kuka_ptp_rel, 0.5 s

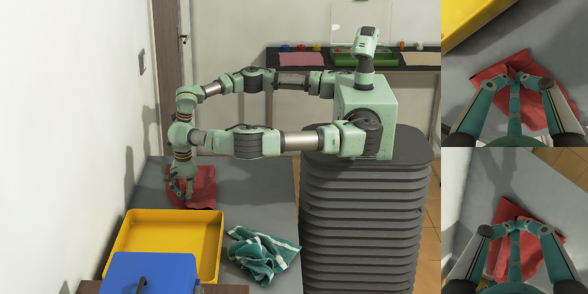R joints 92 14 -99 51 -116 90 11, 690 -130 870, 18 1 -98, -98 0 -18, 2, tips 0 -6 146, 8 6 146, -9 7 146. L joints 95 19 -107 62 -107 94 15, 626 153 852, 0 0 -100, 100 4 0, 0, tips 0 10 147, 3 -4 147, -7 -4 146. Torso joints 295. Base. Camera 342 1838 1891, 8 -89 -45, -100 -8 -2

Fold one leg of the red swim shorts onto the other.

R: PTP_REL {A1 -3.99, A2 -4.88, A3 0.99, A4 -11.92, A5 -0.03, A6 -6.26, A7 -4.05}
R: GRIP(35.7)
L: PTP_REL {A1 -2.64, A2 -4.98, A3 -0.74, A4 -12.86, A5 2.18, A6 1.78, A7 -8.81}
L: GRIP(39.8)
